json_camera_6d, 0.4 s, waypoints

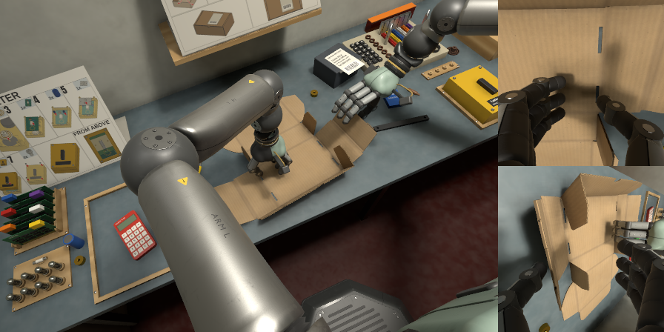R 287 -141 800, -53 68 50, -70 -1 -72, 87, tips 0 -53 145, 23 52 147, 0 52 147, -23 52 147. L 58 7 833, 10 52 85, -91 39 -13, 38, tips 0 29 145, 23 -27 147, 0 -27 147, -23 -27 147. Base. Camera 763, -11 -51 -85
{"right": {"position": [0.287, -0.141, 0.800], "rotation": [0.480, 0.733, -0.481, -0.697, -0.015, -0.717], "gripper": 0.087, "thumb": [0.000, -0.053, 0.145], "index": [0.023, 0.052, 0.147], "middle": [0.000, 0.052, 0.147], "ring": [-0.023, 0.052, 0.147]}, "left": {"position": [0.058, 0.007, 0.833], "rotation": [0.400, 0.763, -0.508, -0.911, 0.389, -0.134], "gripper": 0.038, "thumb": [0.000, 0.029, 0.145], "index": [0.023, -0.027, 0.147], "middle": [0.000, -0.027, 0.147], "ring": [-0.023, -0.027, 0.147]}, "base": [0.000, 0.000, 0.000]}

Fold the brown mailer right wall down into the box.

{"right": {"position": [0.251, -0.132, 0.755], "rotation": [0.479, 0.728, -0.490, -0.860, 0.277, -0.428], "gripper": 0.106, "thumb": [0.000, -0.063, 0.145], "index": [0.023, 0.061, 0.147], "middle": [0.000, 0.061, 0.147], "ring": [-0.023, 0.061, 0.147]}, "left": {"position": [0.021, 0.000, 0.822], "rotation": [0.478, 0.725, -0.496, -0.872, 0.458, -0.170], "gripper": 0.027, "thumb": [0.000, 0.023, 0.145], "index": [0.023, -0.021, 0.147], "middle": [0.000, -0.021, 0.147], "ring": [-0.023, -0.022, 0.147]}, "base": [0.000, 0.000, 0.000]}
